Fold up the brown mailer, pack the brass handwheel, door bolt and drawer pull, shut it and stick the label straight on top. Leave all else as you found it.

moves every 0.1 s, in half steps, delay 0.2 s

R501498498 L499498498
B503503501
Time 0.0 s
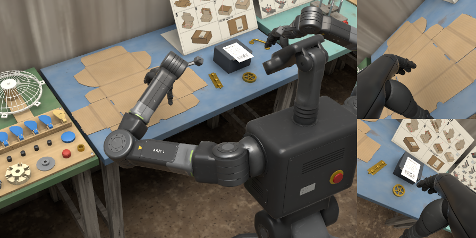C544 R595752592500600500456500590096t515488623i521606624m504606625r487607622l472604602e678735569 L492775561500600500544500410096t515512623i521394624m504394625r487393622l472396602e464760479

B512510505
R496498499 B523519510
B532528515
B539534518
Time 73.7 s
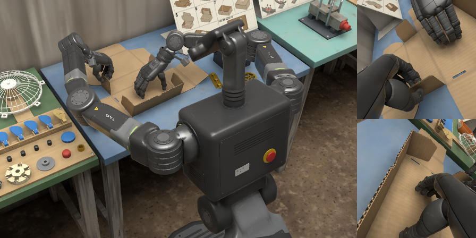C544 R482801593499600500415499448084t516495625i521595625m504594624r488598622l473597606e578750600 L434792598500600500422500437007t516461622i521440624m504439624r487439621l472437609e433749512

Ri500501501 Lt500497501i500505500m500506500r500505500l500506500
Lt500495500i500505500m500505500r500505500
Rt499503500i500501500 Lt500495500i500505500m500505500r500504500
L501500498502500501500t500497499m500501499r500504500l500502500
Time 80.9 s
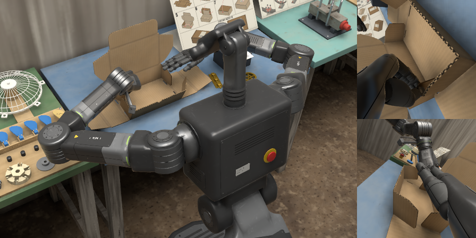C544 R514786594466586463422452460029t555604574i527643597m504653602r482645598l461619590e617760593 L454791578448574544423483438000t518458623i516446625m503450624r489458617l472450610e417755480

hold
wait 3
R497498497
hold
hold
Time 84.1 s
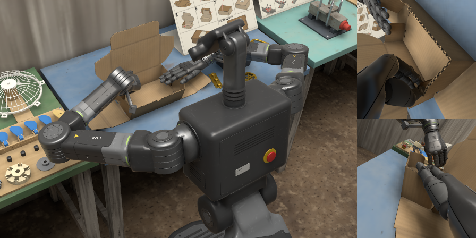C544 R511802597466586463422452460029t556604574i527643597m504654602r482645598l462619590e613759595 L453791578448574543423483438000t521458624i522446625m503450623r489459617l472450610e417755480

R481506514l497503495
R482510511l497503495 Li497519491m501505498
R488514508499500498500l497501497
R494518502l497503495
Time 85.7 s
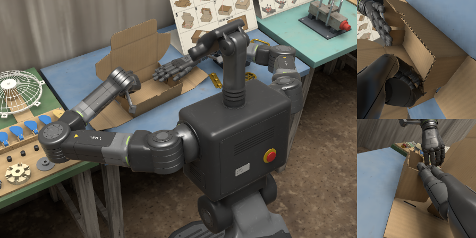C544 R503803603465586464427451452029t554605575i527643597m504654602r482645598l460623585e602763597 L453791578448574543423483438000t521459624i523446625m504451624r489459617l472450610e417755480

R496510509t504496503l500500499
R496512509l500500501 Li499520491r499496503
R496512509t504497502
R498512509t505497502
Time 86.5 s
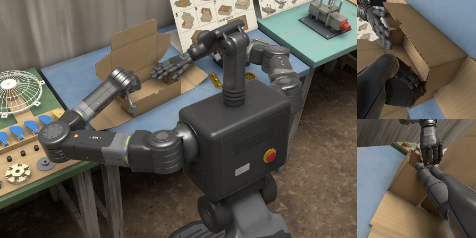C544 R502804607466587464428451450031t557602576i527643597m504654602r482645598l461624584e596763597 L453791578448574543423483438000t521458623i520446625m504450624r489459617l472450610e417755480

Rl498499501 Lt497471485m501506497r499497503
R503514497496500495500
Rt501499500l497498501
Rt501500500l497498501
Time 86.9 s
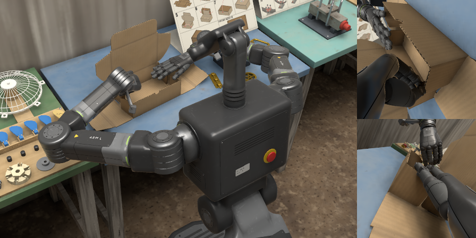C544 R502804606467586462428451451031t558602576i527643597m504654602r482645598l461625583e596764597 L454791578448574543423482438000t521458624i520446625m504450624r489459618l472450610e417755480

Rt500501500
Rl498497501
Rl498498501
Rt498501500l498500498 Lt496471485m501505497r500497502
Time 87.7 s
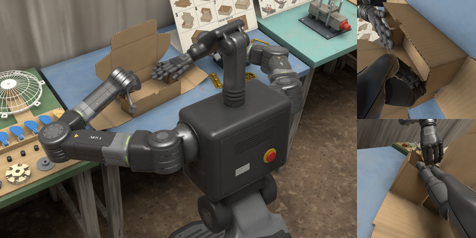C544 R502805606468586461428451451029t556604573i527643597m504654602r482645598l458624582e595764597 L454791578449574543423483438000t521458624i520446625m505450624r489459617l472450610e417755480

Rl501499502 L481502484510500476500
Rt500499502l501498503 L484502486507500479500t497483493i500511495m500503498r500501500
Rt500499502 L489504491503498487500t500498499i500501500m500502499
Rl501498503 Lt501500499i500498500m500501499r501502499l500499500
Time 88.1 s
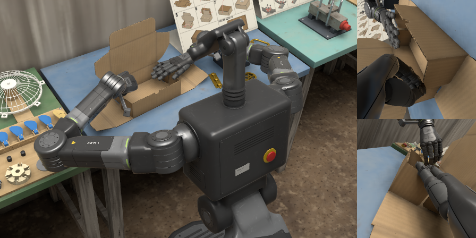C544 R502804607468586461428451452030t557604574i527643597m504654602r482645598l459623583e595764597 L451790576460576551420498439000t520460624i520447625m505448625r488454619l472450610e415756470

Rt500499501l501498503 Lt501500499i499497500m500500499r501501499l500498500
Rl501498503 Lt500500499i499497500m500499499r500498500l500497500
Rt498500501l501499502 Lt500501500i500497500m500498500r500496500l500496500
Lt498507500i500493500m500491500r499486503l500489500
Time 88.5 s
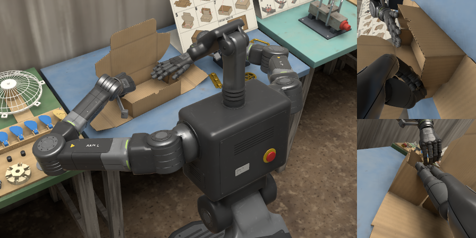C544 R502804607468586461428451451030t557603575i527643597m504654602r482645598l460623584e595764597 L451791576461577550421500439001t521462624i520445625m504447625r489457618l472448610e415757469

Rt498500501l501497503 Lt496513500i501489500m500486500r498479504l500487500
Rl500497504 Lt496510500i501491500m500487499r499473504
Rt498500501l500497504 Lt497505500i501496500m500492500r499476503l500492500
Rt498500501 Lm500499501r500481503
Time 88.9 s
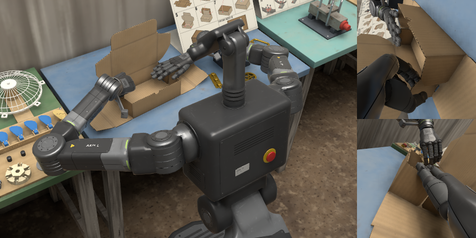C544 R502804607467586461428451451030t555604575i527643597m504654602r482645598l461623585e596764597 L451791576461577550421500438022t518471624i520433626m504435625r488446618l472436610e415757469

Lt499500500m500502501r500500501
Rl499497503 L503488497i500501500r500506500
Rt498501500 L507472494r500507500
L509456489
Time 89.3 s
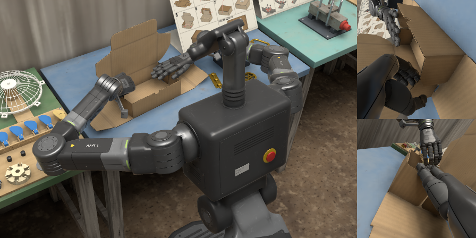C544 R502804607467586462428451451030t554604575i527643597m504654602r482645598l461623585e596764597 L451791576461578550421500438027t516474624i521432626m504432625r488429622l472430610e415757469

Rt499501500 L509452487e496472499
R503510497t501500500 L508454490497500497500t499505500i500495500m500495500r500496500l500495500
L508464492493502489500
Rt501499500 L506470492489502484500
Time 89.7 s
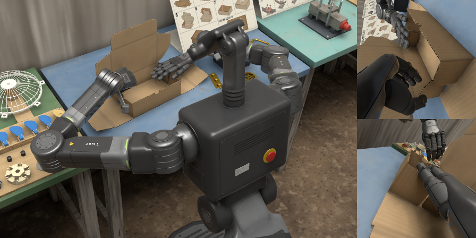C544 R502804607467586462428451451029t554604574i527643597m504654602r482645598l460622586e596764597 L452783574461578550421500438026t516474624i521433625m504432625r488432622l472430610e414753469

Rt499500501 L504472493488500480500
Rt500500501l500499502 L489474484488500478500
L459478465487504475500
Rt501500500 L434484450488506472500
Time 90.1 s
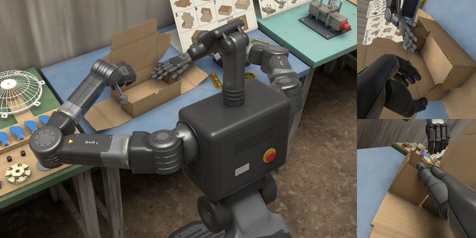C544 R502804607467586462428451451029t555604574i527643597m504654602r482645598l460623585e596764597 L454777572472585544421505439036t515478624i521428625m504427625r488428622l472425610e414749470

Rl500496504 L425496444488506470500
Rl500495505 L425508446488506470500
Rt501499500l500497503 L428520449488506470500
Rt500499501 L433532452488504470500
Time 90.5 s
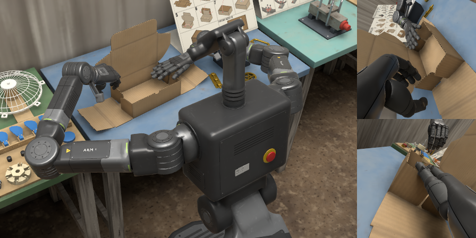C544 R502804607467586462428451451030t557604574i527643597m504654602r482645598l460623585e596764597 L440775562491593536421515441036t515479624i521428625m504427625r488428622l472425610e413749459

Rt499500501l500498502 L438546457488504470500
Rl499498502 L449558466488506470500e504520499
Rl499498502 L462572475488506470500e502524516
Rl499498503 L477566485489506476500
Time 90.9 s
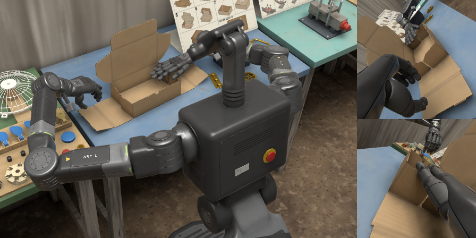C544 R502804607467586462428451451029t556604574i527643597m504654602r482645598l460622586e596764597 L427783552513595528424528442036t515479624i521428625m504427625r488428622l472425610e414753452

Rt500499501 L492536494
Rl500498503 L499508498497500497500
Rl500498503 L502498499
hold
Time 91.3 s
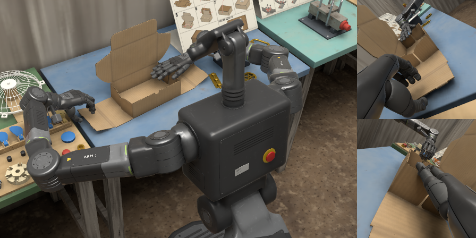C544 R502804607467586462428451451030t556604575i527643597m504654602r482645598l460623585e596764597 L423793549527594522426535443036t515479624i521428625m504427625r488428622l472425610e414757455

Rt499500501l500496504
Rl500495505 L502504501
R505510496 L505516505
R505508496496500495500l499498502 L507526504
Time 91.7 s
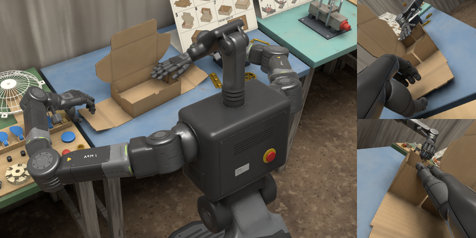C544 R502804607467586462428451451030t556603575i527643597m504654602r482645598l460623586e596764597 L423794549527594521426535442036t515479624i521428625m504427625r488428622l472425610e414757455

R503506497t501500500 L507528504
R503506497e495510497 L510522506
Rl500499501e495510497 L513512509
L515502510
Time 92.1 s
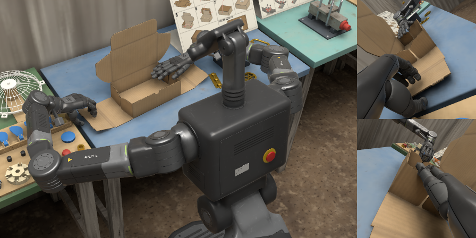C544 R502804607468586461428451451030t556604575i527643597m504654602r482645598l460622586e596764597 L425800550527594521426534442036t515479624i521428625m504427625r488428622l472425610e415760456

R503506497t500500499 L517502510t500501501
L518496512
Rt499500500l500498502 L520484513
L523468516499502502500
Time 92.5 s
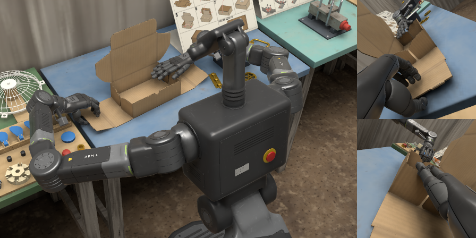C544 R502804606468586461428451451029t556604574i527643597m504654602r482645598l460622586e596765597 L427800552527594521426534442036t515478624i521428625m504427625r488428622l472425610e415760457

R503506497499500496500t501500501 L526450518492500510500
Rl500498502 L528440519489500513500
Rt498500501 L529432521e495468526
Rt498500501l500499502 L532430525499500502500t501498500e495470526
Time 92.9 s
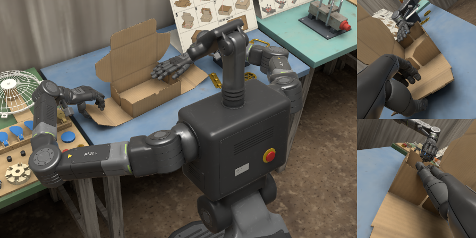C544 R502804606468586461427451451030t557603574i527643597m504654602r482645598l460621586e596765597 L431793555523596518425529441037t515480625i521428625m504427625r488428622l472425610e414758460

Rt498500501 L539432529t501498499
R503506497 L549438536
Rl500499501 L555442543t500497499
Rt498501500 L561454548
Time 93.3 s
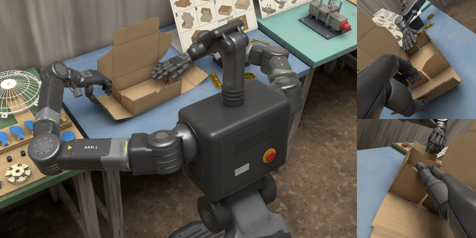C544 R502804607468586461427451452030t556604575i527643597m504654602r482645598l460622586e596765597 L440777562521597516424526441038t515481624i521428625m504427625r488428622l472425610e414751467

Rl500500501 L566464550t500496500
L568476552e510484559
Rt499500500 L569488554
L561500548
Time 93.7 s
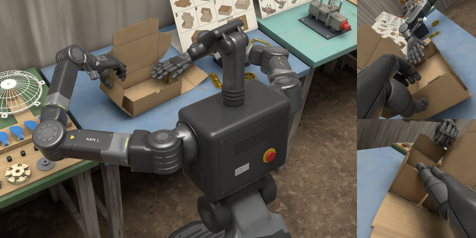C544 R502804607468586461427451452029t555604575i527643597m504654602r482645598l460624583e596765597 L452770571521597516424526441037t515479624i521428625m504427625r488428622l472425610e415749476

Rl500496504 L550510538
L539520531501500502500
Rt499500500l500498503 L534530524497500505500
L529536521494500508500
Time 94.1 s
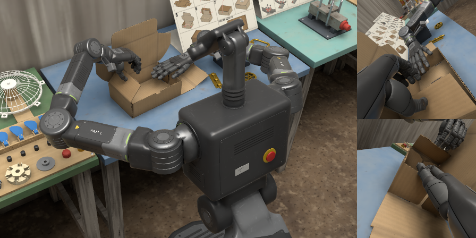C544 R502804607468586461427451451029t554604574i527643597m504654602r482645598l460622586e596765597 L464772581520597515424525441036t515478624i521428625m504427625r488428622l472425610e418749488

L523540516492500510500
Rl500499501 L516534512494500508500
Rt502500500l500498502 L507520504
Rt501500500 L496494495501500498500e496496493
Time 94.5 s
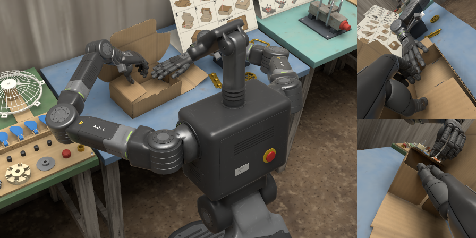C544 R502803607468586461428451451029t553604574i527643597m504654602r482645598l460624584e596764597 L469779584514598511422518440036t515478624i521428625m504427625r488428622l472425610e421749493

Rl500497503 L483462484508500492500e489490476
Rt501499501 L467444470510500491500t501500500
L449448456t501501500
Rl500498502 L438464447500500500500
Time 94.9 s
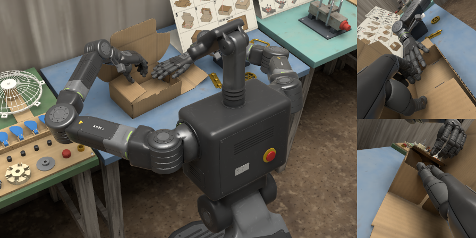C544 R502804607468586461427451452029t555604574i527643597m504654602r482645598l460622585e596764597 L466774582518597514423523440034t515476624i521428625m504427625r488428622l472425610e419748490

Rl500498503 L433484446498500501500t500502500
L433502446
Rl499498502 L438518448e488506447
Rl499498502 L444524455e491506453
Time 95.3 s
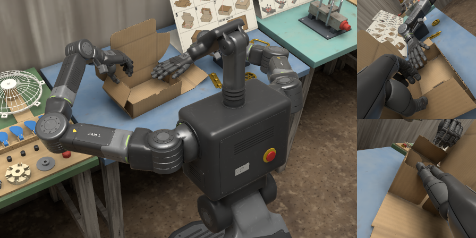C544 R502804607468586461427451452029t556604574i527643597m504654602r482645598l460623586e596764597 L454769573518597514423523440035t516478624i521428625m504427625r488428622l472425610e416747481

L449532458e495510458
L457514464503500497500t500505500i500495500m500495500r500495500l500495500
Rl500499501 L470474475509500487500
L470452473514500482500
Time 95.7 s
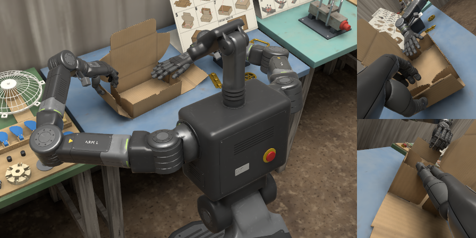C544 R502804607468586461427451451030t556604574i527643597m504654602r482645598l460622586e596764597 L442775563518597514423523440036t515479624i521428625m504427625r488427622l472425610e414749471

L452462455514500484500
L439494444511500487500
L441532450511500487500
L459566470510500485500e504528470
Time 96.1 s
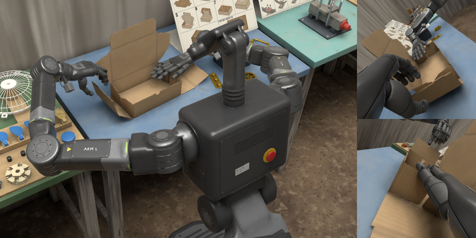C544 R502804607468586461427451452030t556604574i527643597m504654602r482645598l460622585e596764597 L433768556529593523427537443045t515483624i521423626m504422625r488423622l472421610e413750462

L488586495511500487500e507536488
L508576508508500490500e506536500
L512540507
Rt499500500 L505510503
